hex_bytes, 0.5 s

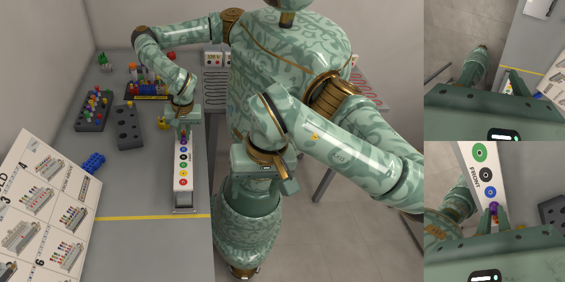R -60 665 664, 0 100 0, -100 0 -5, 15. L 110 477 326, 1 100 0, -100 1 -7, 68. Base. Camera 805, 4 72 70, 100 -5 0

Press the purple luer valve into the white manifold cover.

8008008A5800800800FFC80080080080080080060B800800800
